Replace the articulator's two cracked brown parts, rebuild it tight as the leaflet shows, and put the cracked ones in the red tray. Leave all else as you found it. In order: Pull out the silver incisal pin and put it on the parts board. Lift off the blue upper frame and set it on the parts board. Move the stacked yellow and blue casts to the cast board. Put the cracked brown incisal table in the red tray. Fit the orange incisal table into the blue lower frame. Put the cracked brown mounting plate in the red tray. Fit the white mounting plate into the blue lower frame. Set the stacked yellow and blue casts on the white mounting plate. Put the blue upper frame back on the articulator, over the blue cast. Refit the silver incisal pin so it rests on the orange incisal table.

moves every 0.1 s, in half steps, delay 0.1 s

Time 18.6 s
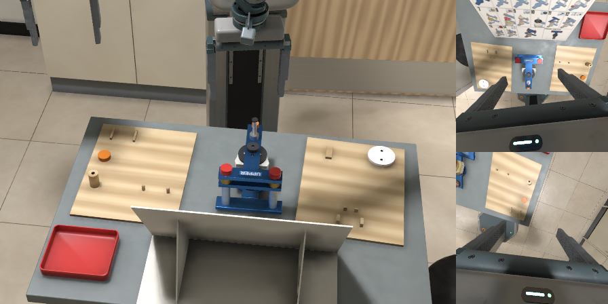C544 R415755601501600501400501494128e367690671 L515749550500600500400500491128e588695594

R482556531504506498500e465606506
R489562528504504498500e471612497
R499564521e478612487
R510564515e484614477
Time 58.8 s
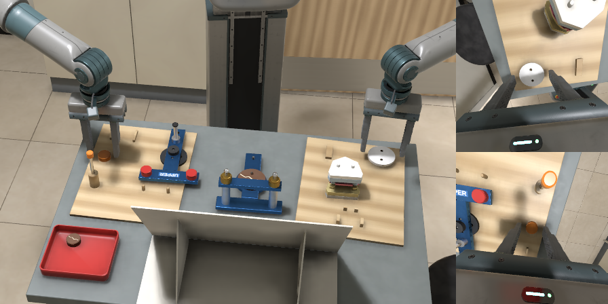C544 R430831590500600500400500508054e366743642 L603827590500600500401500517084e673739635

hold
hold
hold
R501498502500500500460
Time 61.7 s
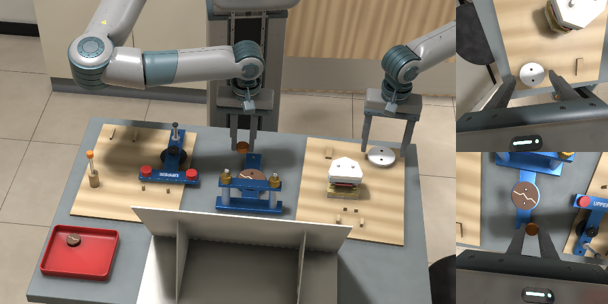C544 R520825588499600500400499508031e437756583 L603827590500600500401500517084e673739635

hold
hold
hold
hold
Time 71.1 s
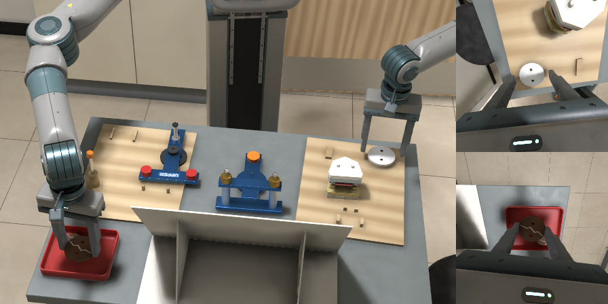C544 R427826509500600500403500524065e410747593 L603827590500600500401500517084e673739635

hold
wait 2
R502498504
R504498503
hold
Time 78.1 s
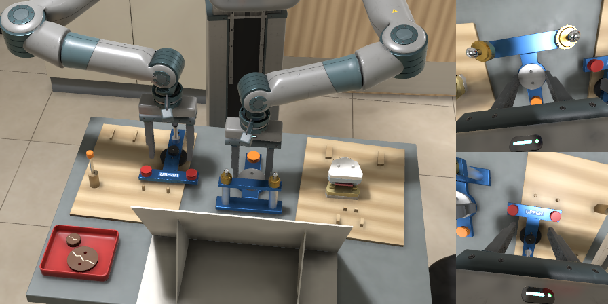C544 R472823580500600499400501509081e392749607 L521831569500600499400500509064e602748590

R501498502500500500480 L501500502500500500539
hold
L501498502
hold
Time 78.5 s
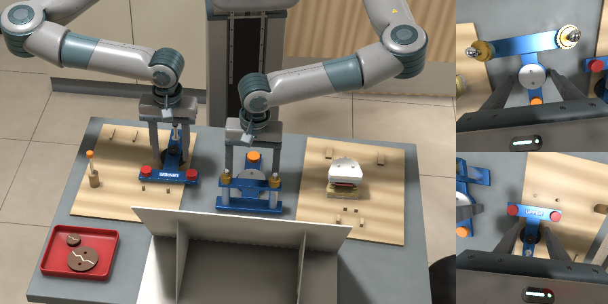C544 R472823580501600499400501509061e392749607 L521831569500600500400500509104e602748590

L503494501
L509478500
R502498504501500502500 L518458495
L541434484
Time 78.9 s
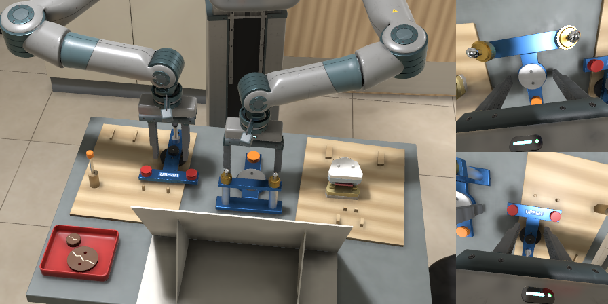C544 R472823580501600500400501509061e392749607 L522831569500600500400500509103e603747590

L563420475
L588418465
L601424460
L612434464
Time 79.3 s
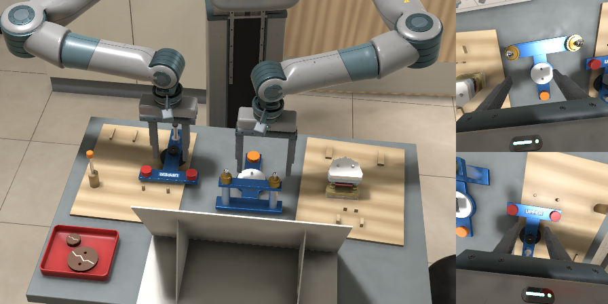C544 R472823580500600500400500509061e392749607 L532818564500600499400500509103e614738592

L620444471
L627458481
L631470490
L631482499
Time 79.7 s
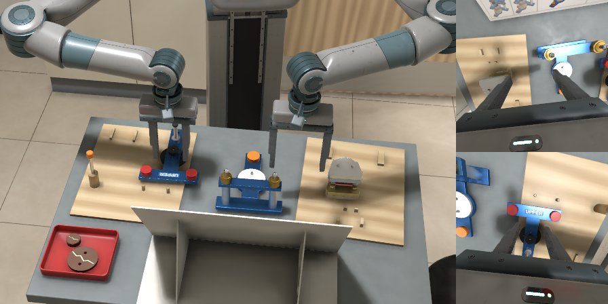C544 R472823580500600500400500509061e392749607 L549809559500600499400500510103e626734596

L626490506
L605506508
L578516508
L546518506
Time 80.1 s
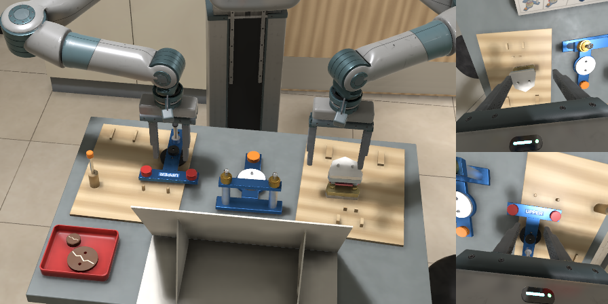C544 R473823580500600500400500509061e392749607 L572808559499600499400500509103e645734606

hold
hold
hold
hold
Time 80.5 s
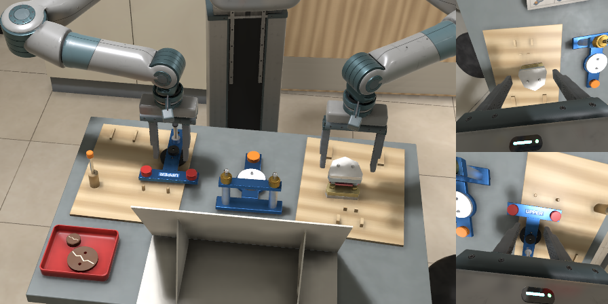C544 R472823580500600500400500509061e392749607 L576810559500600499400500510103e646734607

R501498502 L500506504500498500500
L500512504
L498520505
L499526503
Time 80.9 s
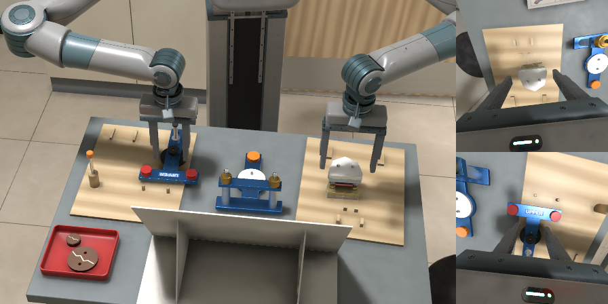C544 R472823580500600500400500509061e392749607 L576811560500600500400500509103e646735607

L499548503e494522496
L501572502
L501586502
L501586502500500500500
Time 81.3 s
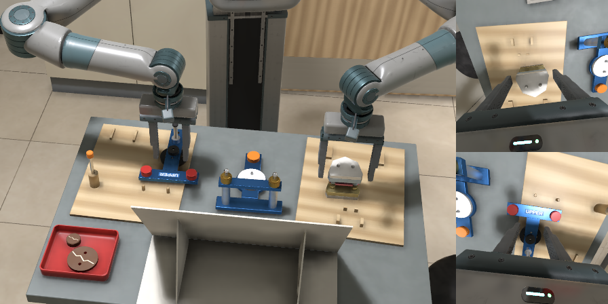C544 R472823580500600500400500509061e392749607 L576820560500600500400500509103e646738607

L501570502
L499554503
L499530503
hold
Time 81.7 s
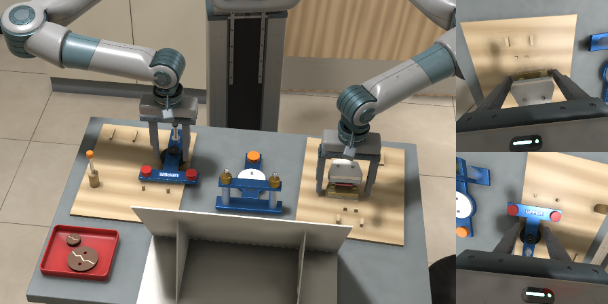C544 R472823580500600500400500509061e392749607 L576832560500600500400500509103e644745606

hold
hold
L501498502500500500460
L501498502500500500460
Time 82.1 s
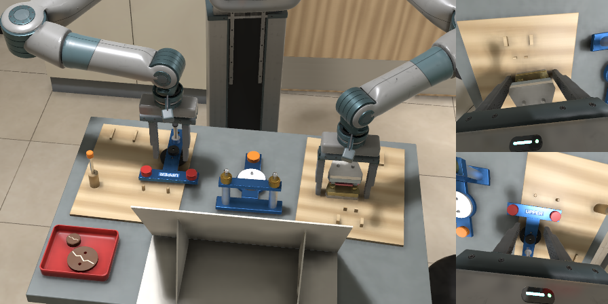C544 R472823580500600500400500509061e392749607 L575833560500600500400500509102e644746606

L501498502500500500460
L501498502500500500490
L501494502500500500490
L499478503500500500490
L490460503
L462442505
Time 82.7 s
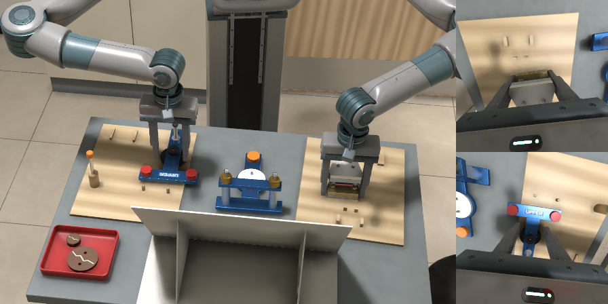C544 R472823580500600500400500509061e392749607 L576833560500600500400500509079e644746606

L430436508
L403450511
L385466511
L377484513
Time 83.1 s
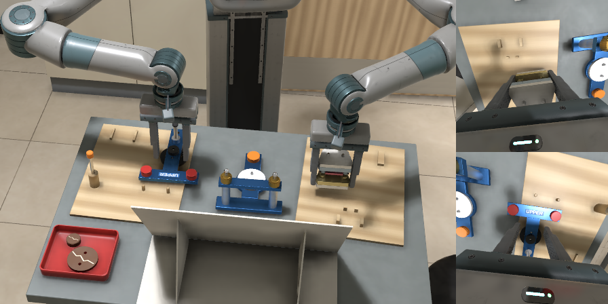C544 R473823580500600500400500509061e392749607 L566824560500600500400500508079e639742603

L372492513e398502453
L373498515e395502457
L376500516
L379502514
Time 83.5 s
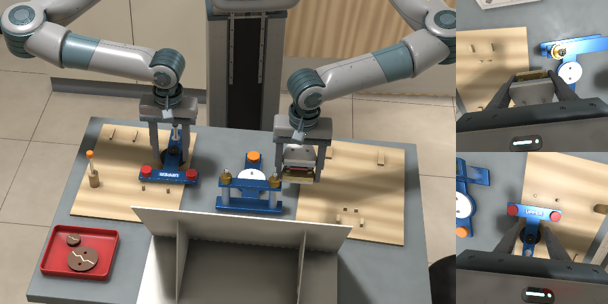C544 R472823580500600500400500509061e392749607 L545822562500600500400500508079e623742595

L386502513
L407510511
L431518510
L462516505
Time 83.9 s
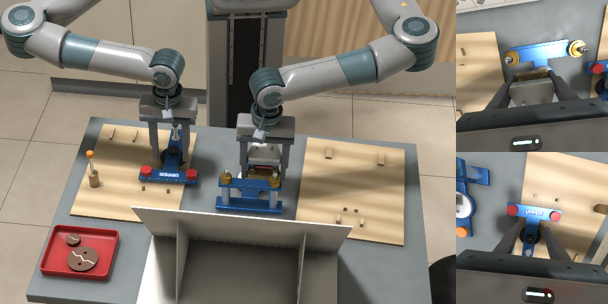C544 R472823580500600500400500509061e392749607 L526824564501600500400501509079e606743590

hold
hold
hold
hold
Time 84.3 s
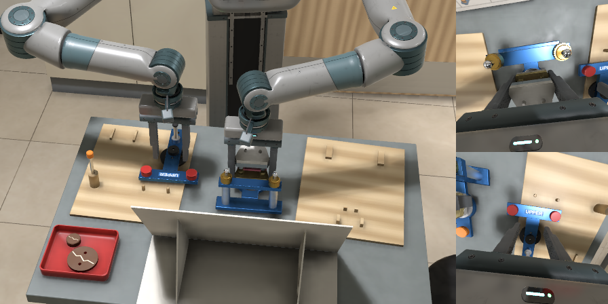C544 R472823580500600500400500509061e392749607 L521826564500600500400500508079e601745589

L500510504500502500500
L500520504
L500520504
L501510502
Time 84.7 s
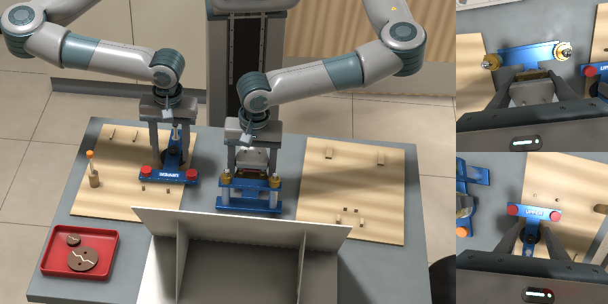C544 R472823580500600500400500509061e392749607 L521828565500600500400500509079e601746589

hold
hold
R501504502
R500512500
R500522500
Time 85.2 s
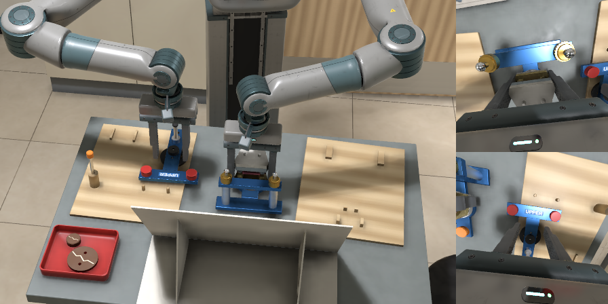C544 R472823580500600500400500509061e392749607 L521829564500600500400500509079e601747589

R503528501
R503534501
R501536502
R501526502
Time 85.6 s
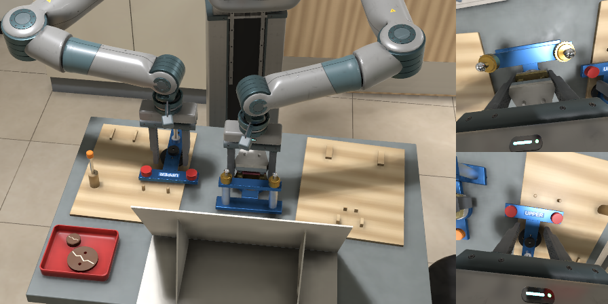C544 R472828580500600500400500509061e393752607 L521829564500600500400500509079e601747589

R502514504
hold
hold
hold
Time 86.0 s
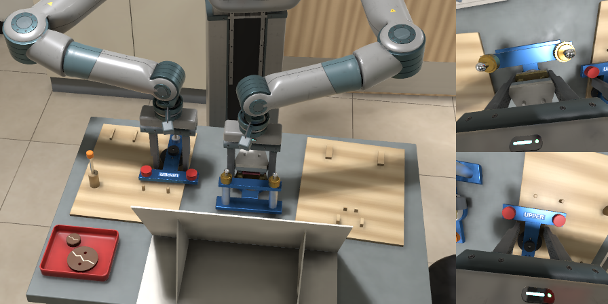C544 R472832580500600500400500509061e393754607 L521829564500600500400500509079e601747589

R501498502500500500460 L504498503500500500516
R501498502500500500460
R501498502500500500460
hold
L501498502
hold
R501498502500500500460
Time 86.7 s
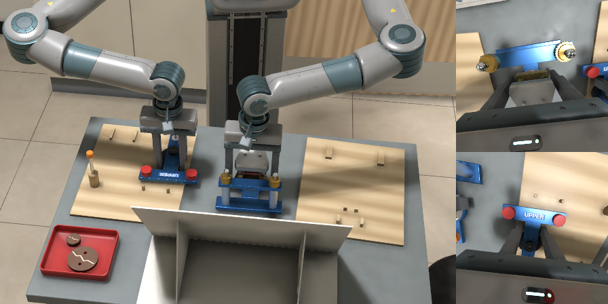C544 R472832580500600500400500509036e393754607 L521829564500600500400500509095e601747589

R501498502500500500490
R501498502500500500490 L502494504
R501498502500500500490 L502476504
L501452502
L501422502
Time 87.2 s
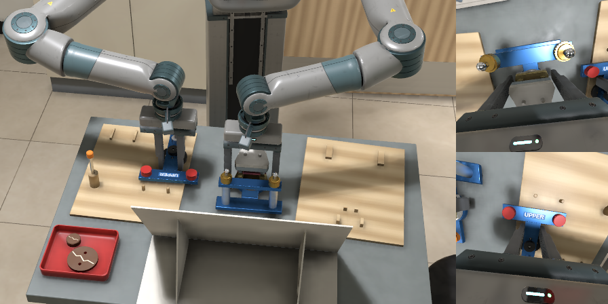C544 R472832580500600500400500509036e393754607 L521829565500600500400500509095e601747589

R504494503 L502402504
R505478502 L506388504
R510456502 L515386504
R526426498 L546394506
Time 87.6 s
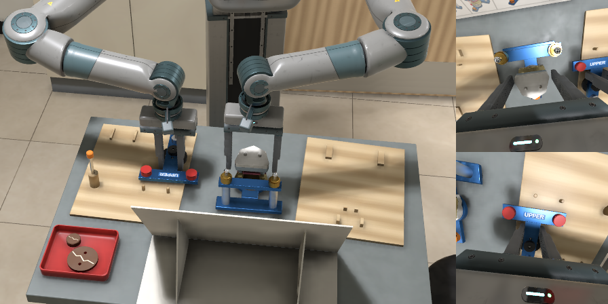C544 R472831580500600500400500509036e393753607 L521814564500600500400500509095e602738589

R545406495e533458463 L578408508
R566398494e553456449 L610428509
R582400490e566454440 L627446512
R593408489e578458436 L636460512
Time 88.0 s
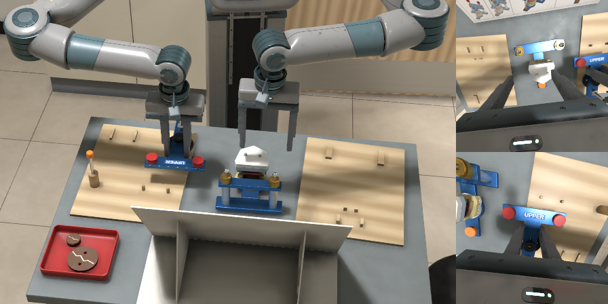C544 R478818579500600500400500509036e397747602 L531798565500600500400500509095e612729591

R597414484e588460435 L636468512
R601422478e596466438 L636470512
R604432466e598464442 L636472512
R604448452 L634474513
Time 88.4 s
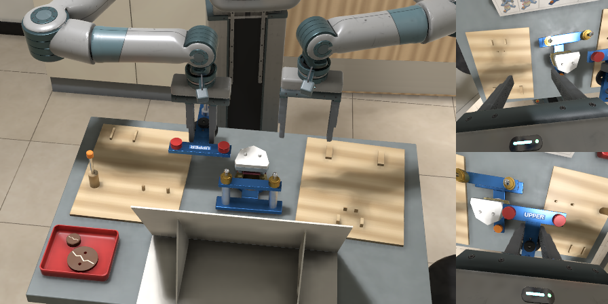C544 R494804576500600500400500509036e410741592 L553792567500600500400500509095e632725599

R604462439 L627480512
R598480433 L606492509
R590496434 L578504508
R568518448 L546510506
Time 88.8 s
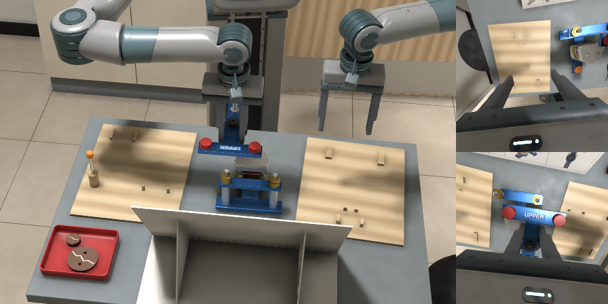C544 R511797566500600501400500509036e428736583 L575789568500600500400500509095e649724609

R545532464
R521528483
R506516495
hold
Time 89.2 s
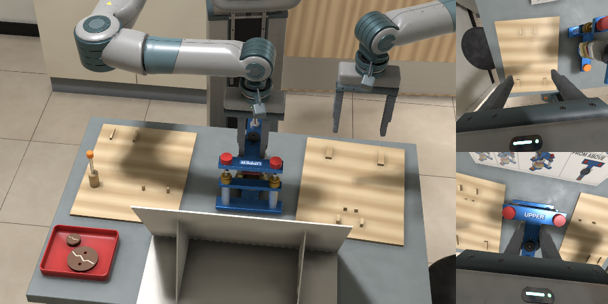C544 R521801559500600501400500509036e438738580 L581791568500600500400500509095e653726613

hold
hold
hold
hold
R496496502
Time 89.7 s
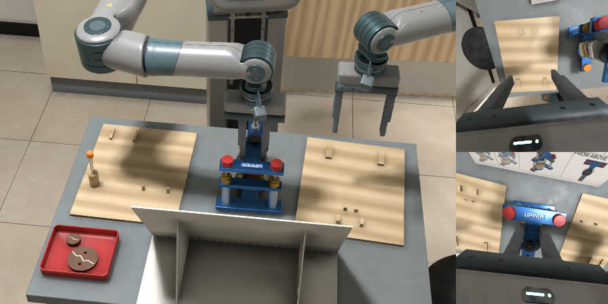C544 R521802559500600500400500509036e439739580 L581791569500600500400500509095e653726613

R495496503 L495496503
hold
hold
hold
hold
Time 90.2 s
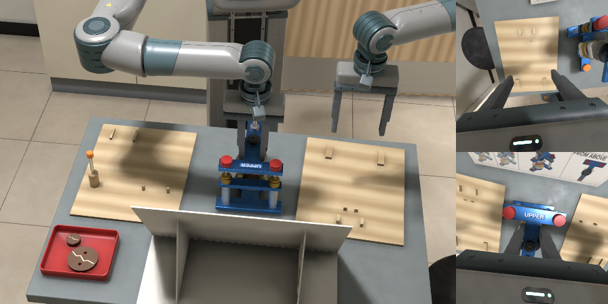C544 R520802559500600500400500509036e438739580 L580790569500600500400500509095e653726612

R499510503
R497522504
R497534504
R497534504
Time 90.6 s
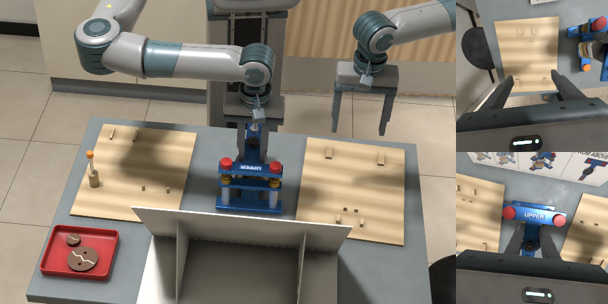C544 R520805559500600500400500509036e438740580 L580790569500600500400500509095e653726612

R499524503
hold
hold
hold
R499500503500498500516
